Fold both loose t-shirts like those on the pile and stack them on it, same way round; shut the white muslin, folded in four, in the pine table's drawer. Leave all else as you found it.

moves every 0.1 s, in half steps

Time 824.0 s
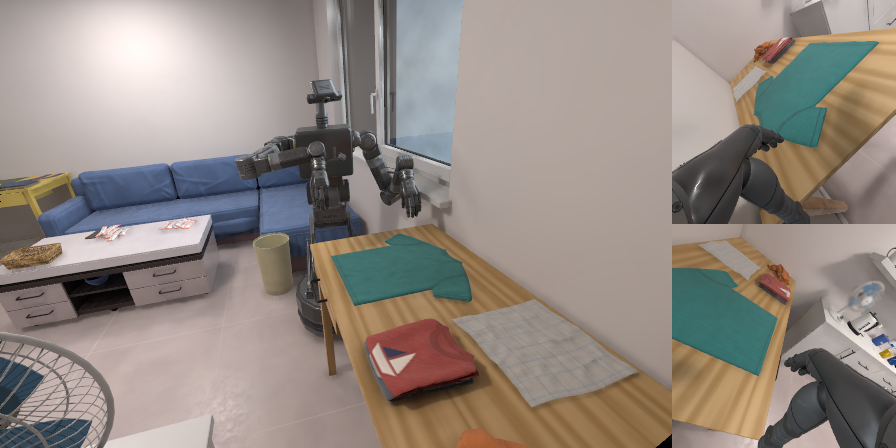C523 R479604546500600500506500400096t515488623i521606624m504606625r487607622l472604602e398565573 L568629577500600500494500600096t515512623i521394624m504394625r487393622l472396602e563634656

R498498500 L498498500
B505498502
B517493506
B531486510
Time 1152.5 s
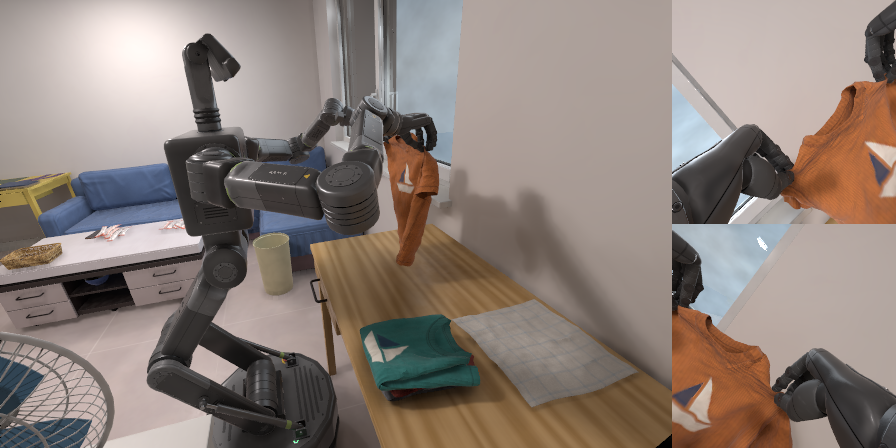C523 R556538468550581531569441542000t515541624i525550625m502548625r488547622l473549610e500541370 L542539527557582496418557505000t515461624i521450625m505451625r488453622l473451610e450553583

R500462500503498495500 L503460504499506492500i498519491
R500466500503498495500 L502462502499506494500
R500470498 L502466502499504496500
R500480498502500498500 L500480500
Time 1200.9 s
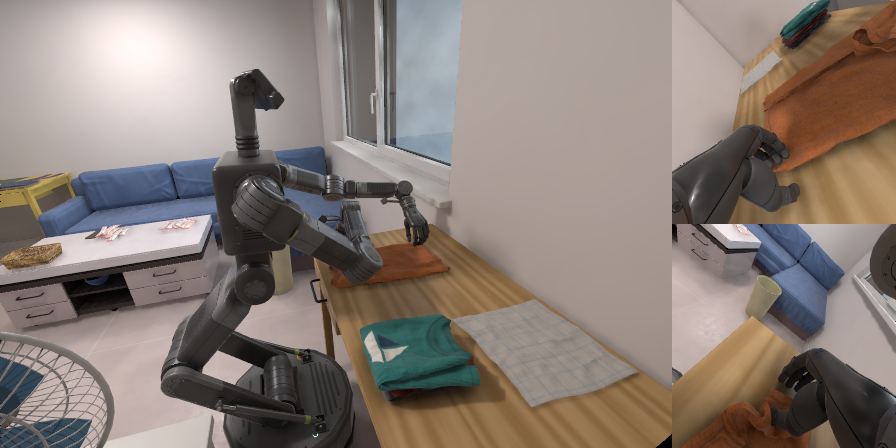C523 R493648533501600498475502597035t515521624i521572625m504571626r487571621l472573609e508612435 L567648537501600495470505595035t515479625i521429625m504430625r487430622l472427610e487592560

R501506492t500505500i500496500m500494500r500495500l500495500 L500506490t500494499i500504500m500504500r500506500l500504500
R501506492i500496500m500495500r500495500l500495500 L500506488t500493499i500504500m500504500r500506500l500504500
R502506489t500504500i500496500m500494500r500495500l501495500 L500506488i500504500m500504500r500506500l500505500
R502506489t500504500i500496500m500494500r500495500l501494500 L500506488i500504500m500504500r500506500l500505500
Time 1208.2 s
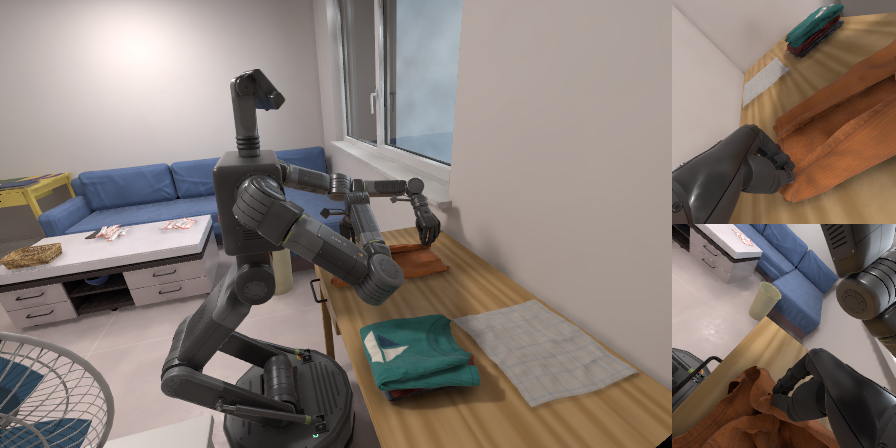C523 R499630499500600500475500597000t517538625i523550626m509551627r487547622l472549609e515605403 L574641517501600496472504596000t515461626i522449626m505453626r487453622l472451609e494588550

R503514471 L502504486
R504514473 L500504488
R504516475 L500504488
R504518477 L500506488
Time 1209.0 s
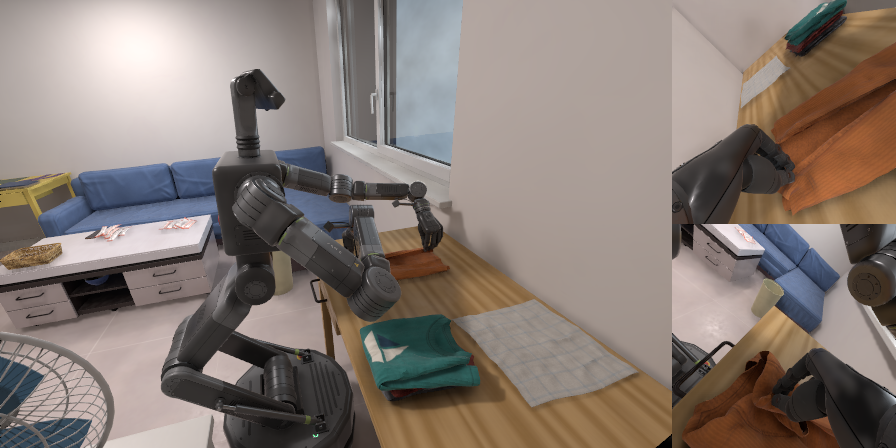C523 R501637490500600500475500597000t517538625i523550626m509551627r487547622l472549609e511607392 L575644512501600497472504596000t515461626i522449626m505453626r487453622l472451609e495589545

R500514490 L499504494
R501508494 L497502496
L498498498
hold
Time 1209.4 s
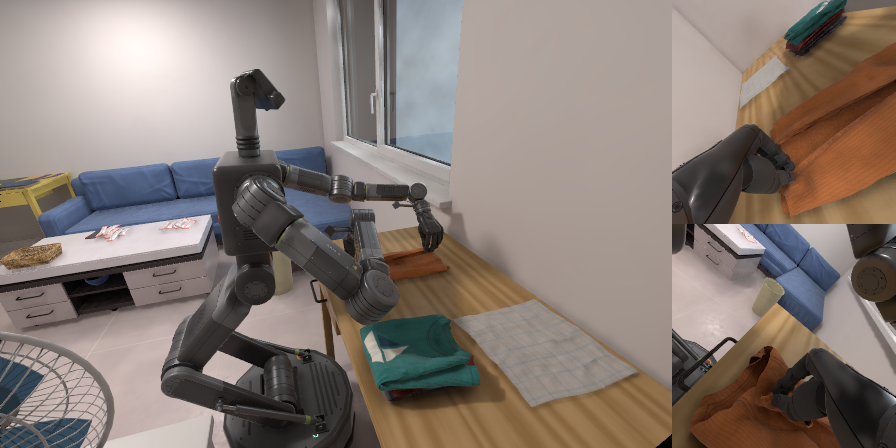C523 R501640488500600500475500597000t517538625i523550626m509551627r487547622l472549609e510607390 L575645511501600497472504596000t515461626i522449626m505453626r487453622l472451609e495589545

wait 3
R496498503
hold
L498498500
hold
hold
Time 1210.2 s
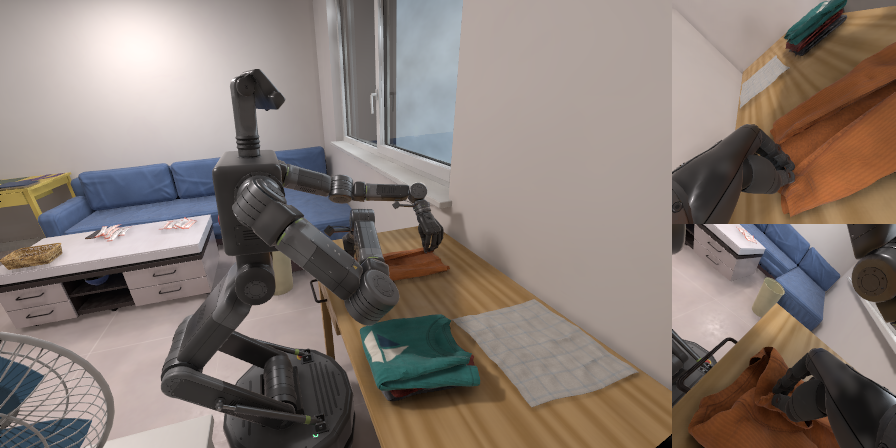C523 R501640489500600500475500597000t517538625i523550626m509551627r487547622l472549609e510607390 L575645511501600497472504596000t515461626i522449626m505453626r487453622l472451609e495589545

hold
R498502502t501529487i497487494m496489494r500502500l500502500 L498498498t504469485i498516493m499506496r500498500l500498501
R496506503t499512494i498500498m496500497r499511501l499509501 Lt502487493i499502498m499494499r500493500l498490502
R496506503t498492499i500515500m498514499r499523502l499520501 L497500496t501508498i500486500m499482500r499483500l499479501
R496504501t498483500i500518500m500518500r500517500l500522500 L499500496t502516499i502481500m500478501r500482500l500477500
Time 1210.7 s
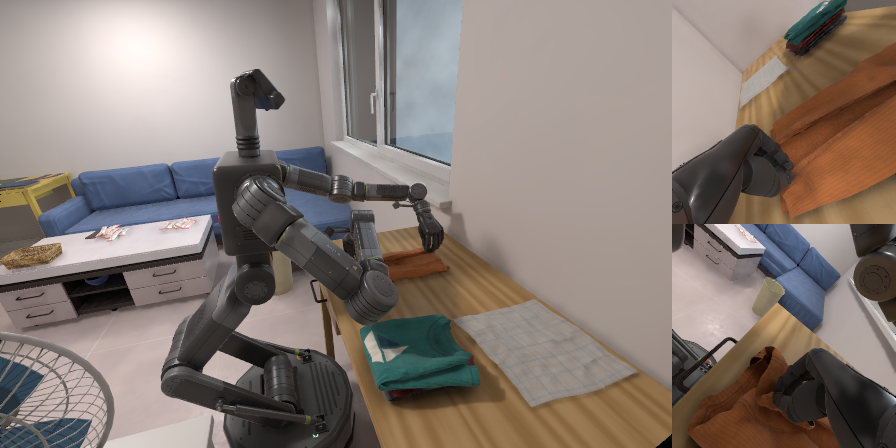C523 R501641489500600500475500597000t516540623i522554625m504553625r487557623l471558610e510608391 L575645511501600497472504596000t514460624i520446626m504447625r487446622l470442611e495589544

Rt499480501i499516500m500517500r501509499l501515499 L499498494t501521500i501481499m500482500l502484499
R500500498t500488501i499511500m499511500r501506498l502506499 L501496492t500513501i500489500m500490500r501491500
R499498496t500496500i499504500l501502499 L500496490t500504500i500497500r500494500
R501498494 L500496488m500499500
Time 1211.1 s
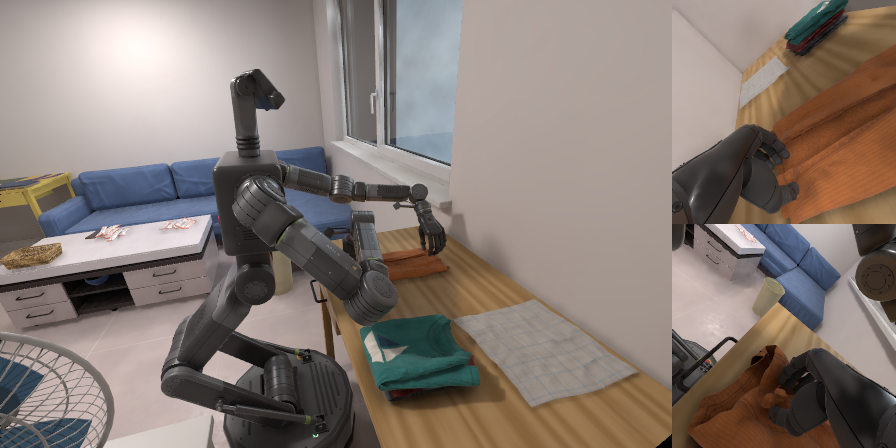C523 R501641489500600500475500597034t515522624i521571625m504571626r487570621l473572609e509608390 L575645509501600497472504596035t515478624i521428625m504429625r488431622l472426610e496589543

R500498490t500501500l500501500 L502498486
R500498490 L502498486
R500496488 L502496486
R502496488 L502496486
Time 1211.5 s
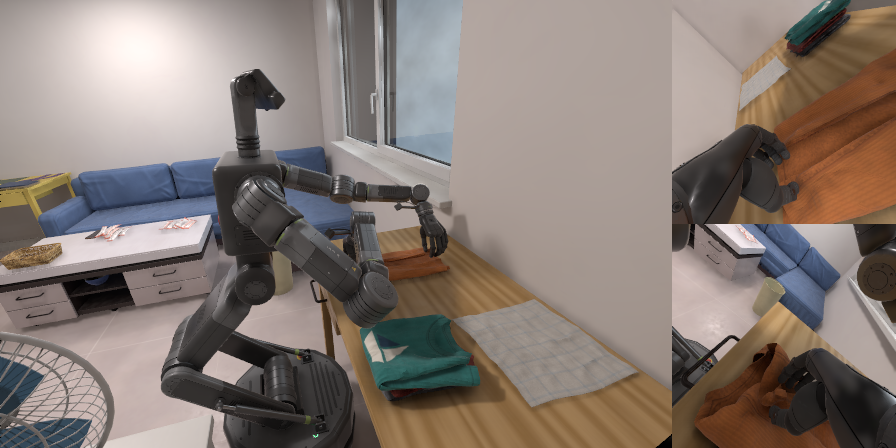C523 R501641487500600500475500597034t515522624i521571626m504571626r487571621l472573609e509607388 L576645506501600497472504596034t515478624i521429625m504429625r487429622l472426610e496588541

R502496488 L501496484
R502496488 L502496486
R500496490 L502496488
R500494490 L500496488
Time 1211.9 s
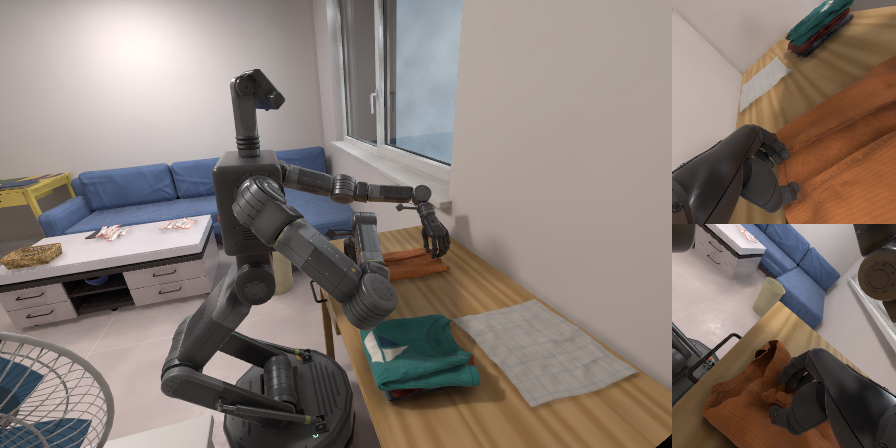C523 R502640484500600500475500597034t515522624i521571626m504571626r487571621l472573609e509606386 L577645503501600497472504596034t515478624i521429625m504429625r487429622l472426610e498587538

R501492492 L498492488
R501486492 L498488490
R501478492 L499482492e503490508
R501472492500502500500 L499476492500498500500e502492512
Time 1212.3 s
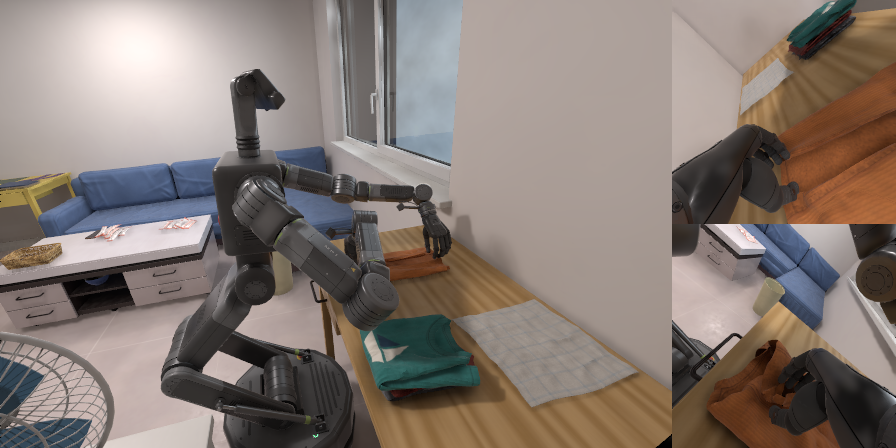C523 R502638482500600500475500597034t515522624i521571626m504571626r487571621l472573609e509605384 L577643501501600497472503596034t515478624i521429625m504429625r487429622l472426610e498586538

R501470492 L497472496e498496514
R503470491500504500500 L495470497e496498513
R504474487500504500500 L494472501500496500500e495500517
R508476487500506500500 L494472501500494500500e491502520
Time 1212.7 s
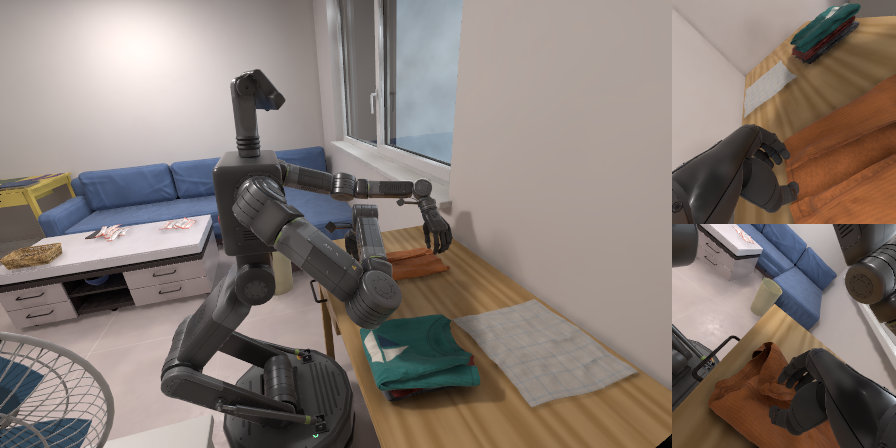C523 R503632480500600500478500597034t515523624i521571626m504571626r487571621l472573609e510602382 L577637500501600497470503595034t515478624i521429625m504429625r487429622l472426610e497586541

R514476484502508500500 L493474505498490498500e490506528
R518476483502512500500 L491474509498488498500e486508537
R523476480502514502500 L486474512498484498500
R527476479504518501500 L484472515496482499500
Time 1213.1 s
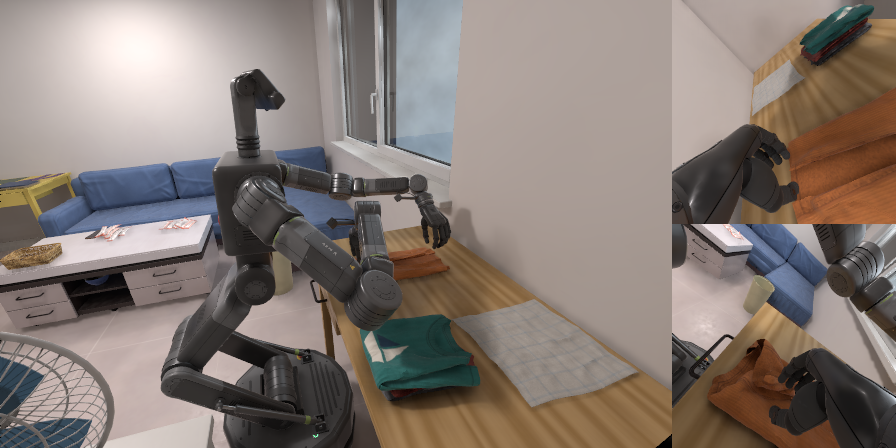C523 R507628476500600501485499599034t515523624i521571626m504571626r487571621l472573609e509600378 L576633502502600496462505592034t515478624i521429625m504429625r487429622l472426610e494587549

R533476477506520499500 L485470519496480499500
R534478474506522499500 L485468521496478499500
R540478471506524501500 L481468523496474499500
R542478471506526501500 L478468526496472499500
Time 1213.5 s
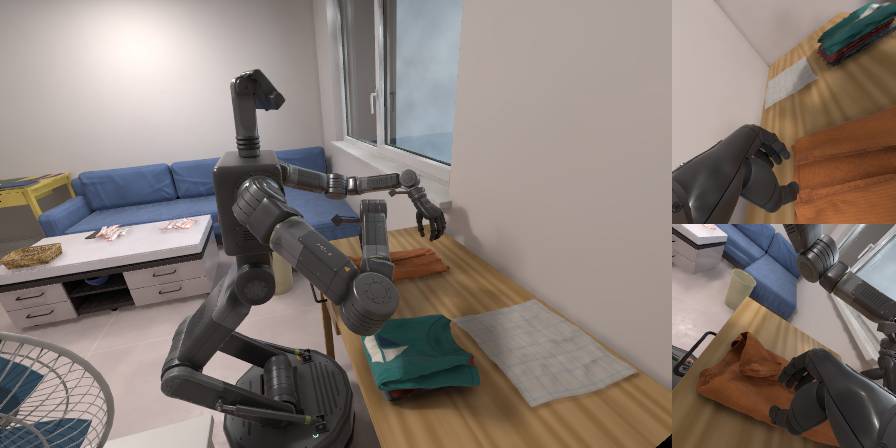C523 R515623471500600506501494600034t515523624i521571626m504571626r487571621l472573609e507596370 L573627506504600494448508585034t515478624i521429625m504429625r487429622l472426610e489590558

R546478470506528499500 L478468528495470497500
R544478471506528497500 L478468528495472497500
R527486481504518499500 L485480519498482498500
R509494492502508500500
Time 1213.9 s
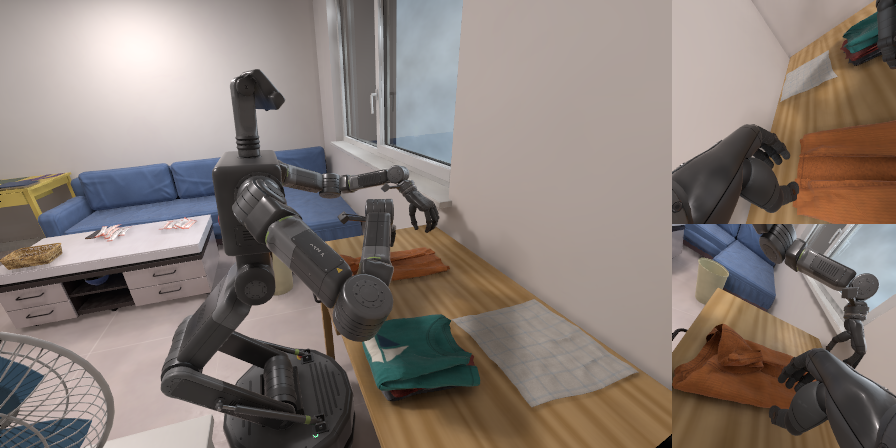C523 R523620466502600510518490598034t515523624i521571626m504571626r487571621l472573609e503593364 L569621511507599492434511574034t515478624i521429625m504429625r487429622l472426610e483591567

hold
hold
hold
hold
L496496503
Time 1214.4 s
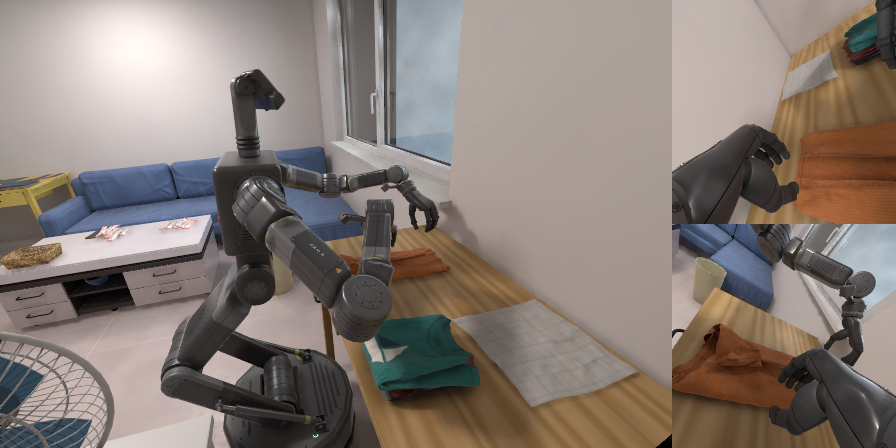C523 R523620466502599510519490598034t515523624i521571626m504571626r487571621l472573609e503593364 L569621511507599492433510574034t515478624i521429625m504429625r487429622l472426610e483591567

hold
L499498504
L498498502
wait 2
Rt504502500i500504500
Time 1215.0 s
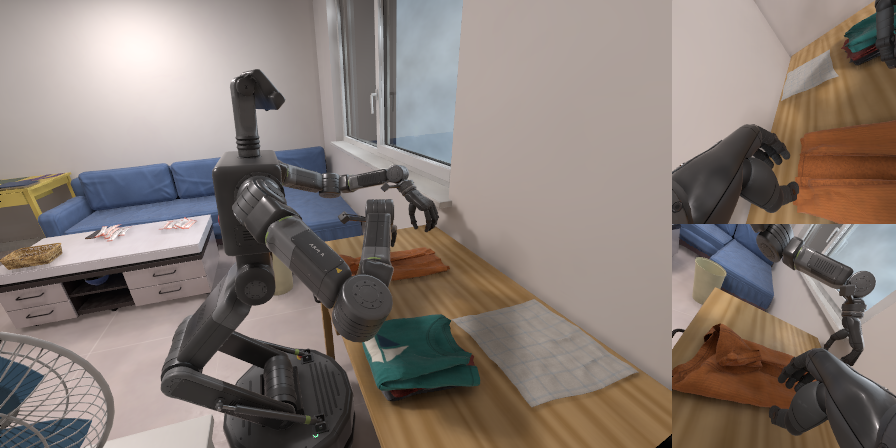C523 R523620466502599510519490598034t515523624i521571626m504571626r487571621l472573609e503593364 L569621511507599492433510574034t515478624i521429625m504429625r487429622l472426610e483591567

Rt529516497i501523499m500512502r500505501l500501500
Rt548536485i503545492m500542501r499522502l497508499
Rt548554468i505562476m500563490r497546496l493522496
Rt521562456i504549474m501560481r496557484l490537486
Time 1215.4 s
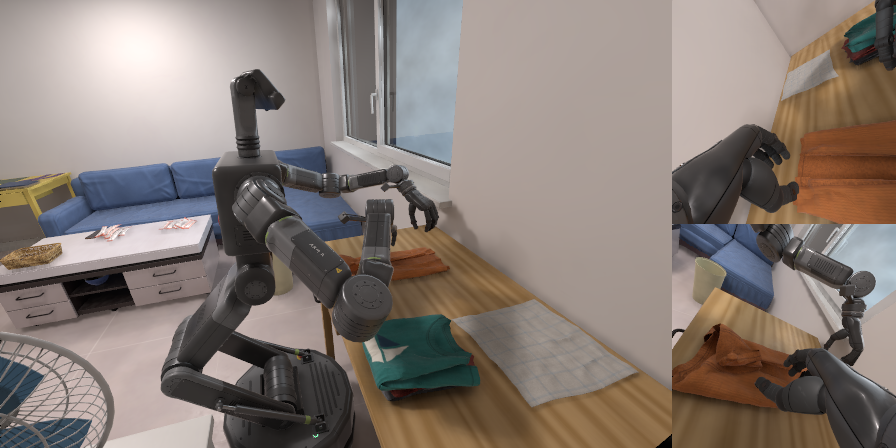C523 R523620466502599510519490598044t562553612i524615619m504610628r486594623l470582609e503593364 L569621511507599492433510574034t515478624i521429625m504429625r487429622l472426610e483591567

Rt493551462i502524483m501542476r497545480l492535482
Rt489528478i501507493l495525483
Rt488512492i501503496m500510491r499510492l497514488
Rt494504498i501504495m500504496r499507493l498508493
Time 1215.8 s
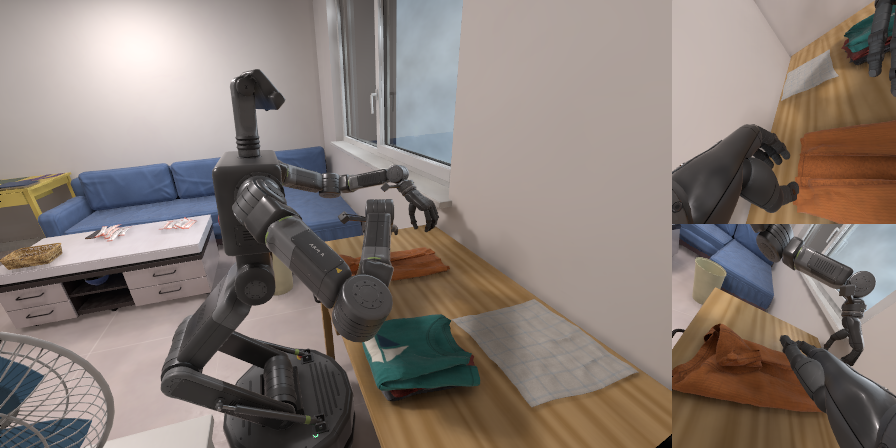C523 R523620466502599510519490598030t560602575i526641600m504652604r483638604l461619589e503593364 L569621511507599492433510574034t515478624i521429625m504429625r487429622l472426610e483591567

R490500504502498500500r499506494
R477506510508494499500m500502498
R464512516512490498500m500502497r500502498l500501498
R456516519514490498500
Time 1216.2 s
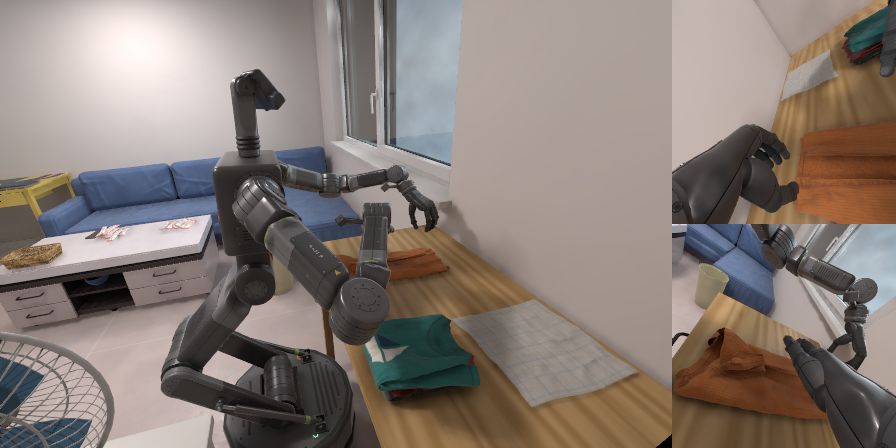C523 R520621468502599514515485598030t555604574i527643597m504654601r482644598l460623585e501594363 L569621511507599492433510574034t515478624i521429625m504429625r487429622l472426610e483591567

R451518522514488498500m500500499
R451520522514488498500m500499501l500501499
R449522522516488499500
R447526523518488499500
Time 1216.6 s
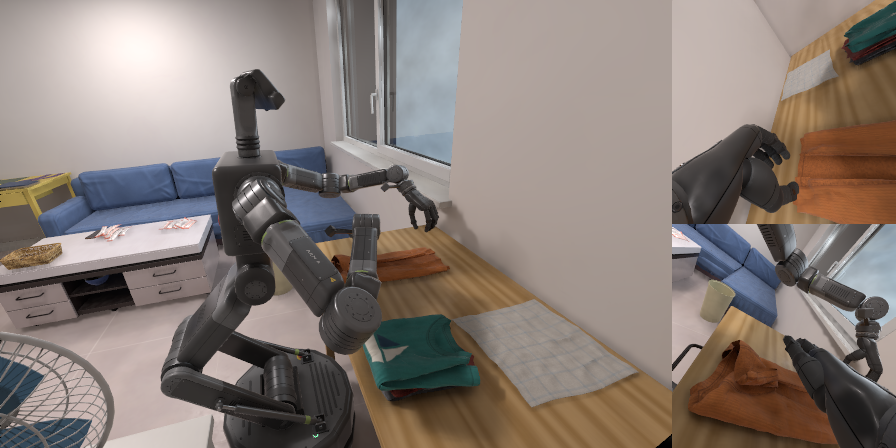C523 R510626472502597525507475597030t555604574i527643597m504654601r482645598l460623586e497599362 L569621511507599492433510574034t515478624i521429625m504429625r487429622l472426610e483591567

R447526523516488499500l499502498
R449528524516486499500
R451530524516488499500
R453532522514488500500
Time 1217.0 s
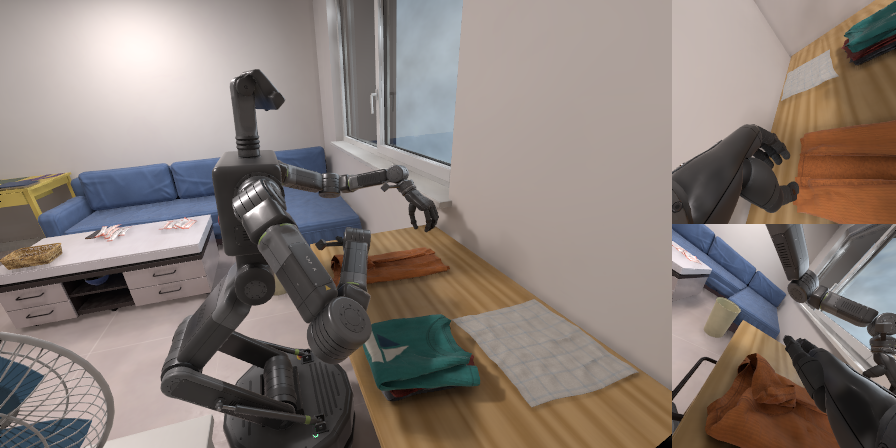C523 R500632477499593536498464593029t555604574i527643597m504653602r482645598l460623585e491604362 L569621511507599492433510574034t515478624i521429625m504429625r487429622l472426610e483591567

R456532519512490500500
R462534516512490500500
R470536513510492500500
R475536510508494501500
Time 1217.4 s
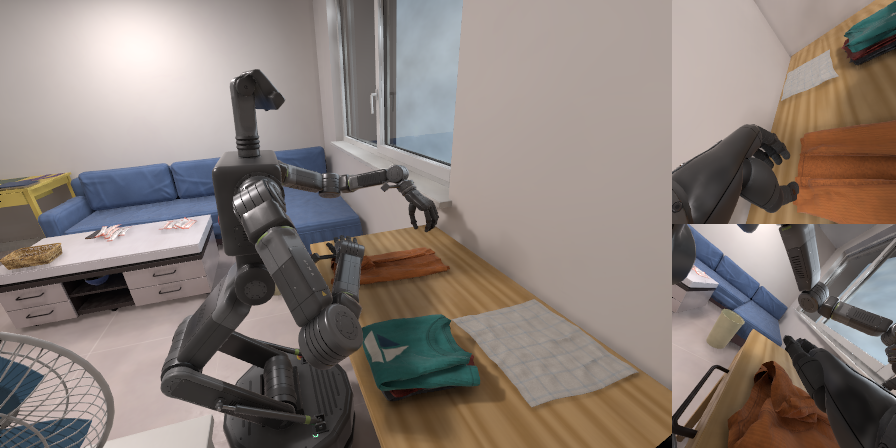C523 R492639481497590544492456590029t555604574i527643597m504653602r482645598l460623585e488608362 L569621511507599492433510574034t515478624i521429625m504429625r487429622l472426610e483591567

R483536507
R489536506502498502500
R494538503
R498540500
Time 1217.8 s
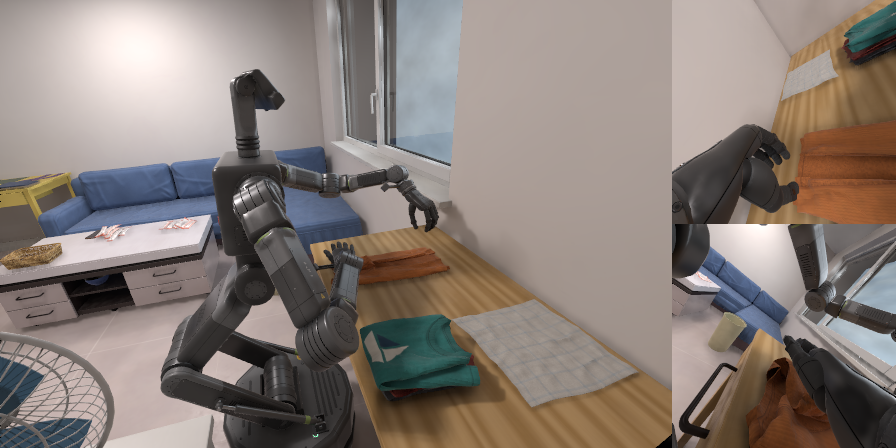C523 R490646482495589546491454588029t555604574i527643597m504653602r482645598l460623585e486610363 L569621511507599492433510574034t515478624i521429625m504429625r487429622l472426610e483591567

R498542498
R498540500
R498536500
R500532500
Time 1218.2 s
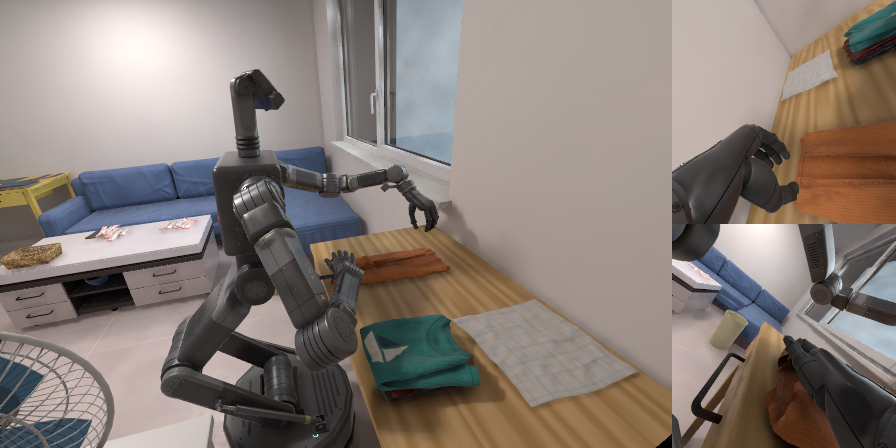C523 R490655482495589545491454588029t555604574i527643597m504653602r482645598l460623585e485611364 L569621511507599492433510574034t515478624i521429625m504429625r487429622l472426610e483591567

R498526500
R500522500
R498520500
R498518500
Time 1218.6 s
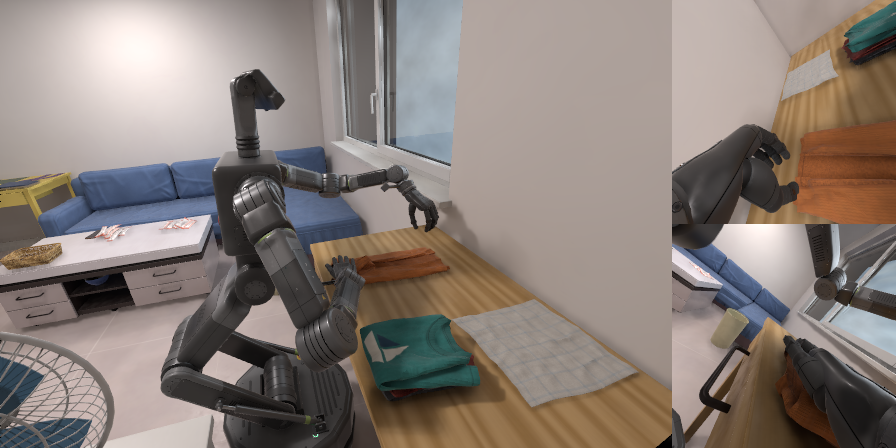C523 R490660482495589546491454588029t555604574i527643597m504653602r482645598l460623585e486612365 L569621511507599492433510574034t515478624i521429625m504429625r487429622l472426610e483591567

R498514500
R500510500
R500508500
R498508500
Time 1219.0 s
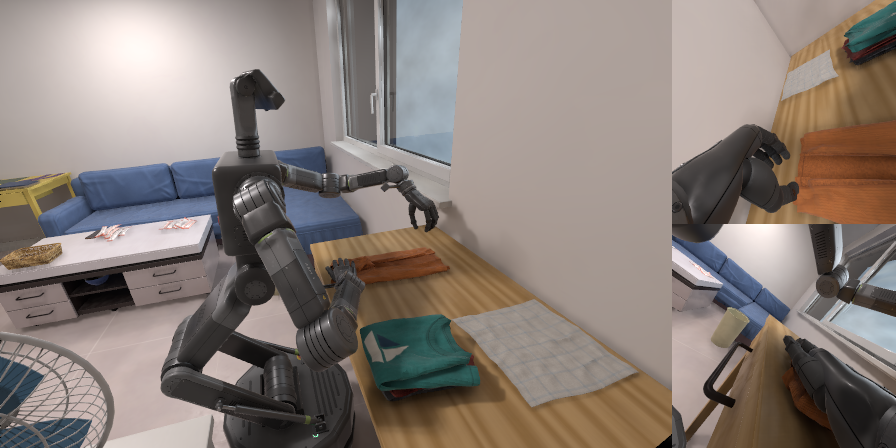C523 R490663482495589546491454588029t555604574i527643597m504653602r482645597l460623585e486612365 L569621511507599492433510574034t515478624i521429625m504429625r487429622l472426610e483591567

hold
hold
hold
R498502500
R498504500
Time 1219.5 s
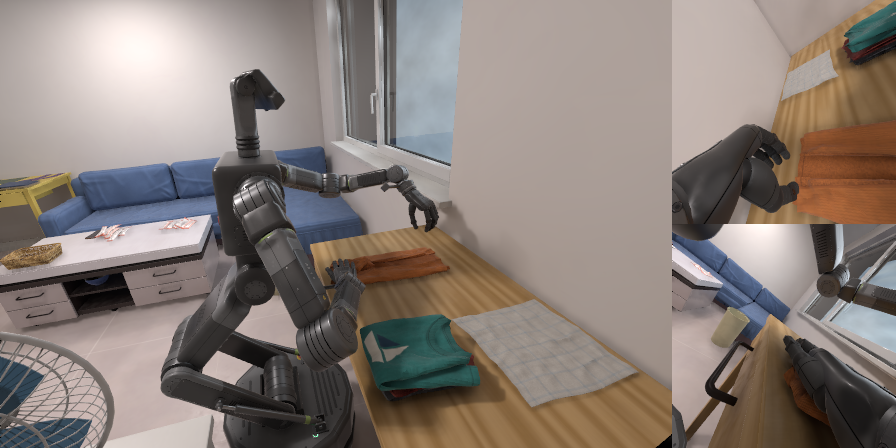C523 R490664482495589546491454588030t555604574i527643597m504654602r482645597l460623585e486612366 L569621511507599492433510574034t515478624i521429625m504429625r487429622l472426610e483591567

R498506500
R500506498l500501498
hold
R498504500500500500500m500499501l500501498
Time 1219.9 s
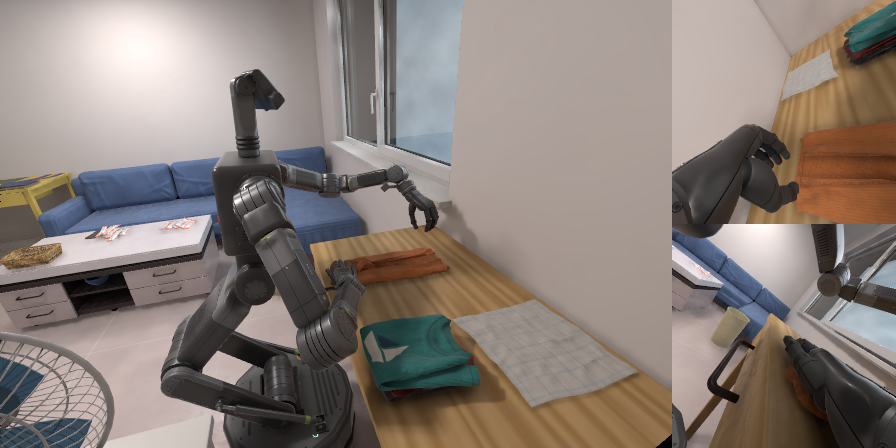C523 R490665482495589546491454588030t555604574i527643597m504654601r482646596l460623585e486612366 L569621511507599492433510574034t515478624i521429625m504429625r487429622l472426610e483591567

R498504500r500499502
Rl500501497
Rl500501497
Rm500498502r500499501l500501497
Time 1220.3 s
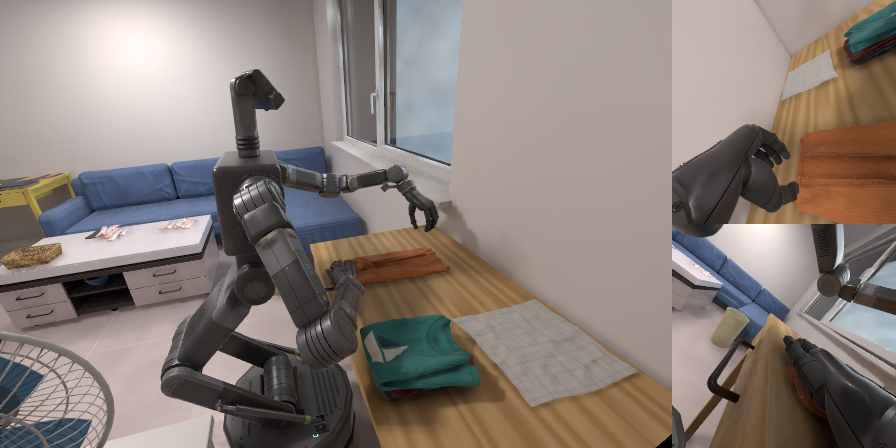C523 R490665482495588546491453588030t555604574i527643597m504654601r482646597l460623586e486612366 L569621511507599492433510574034t515478624i521429625m504429625r487429622l472426610e483591567

Rr499500500l500502496
R498498498r500500499l500503495
R498490498l499503493
R498482500r500500499l499504492
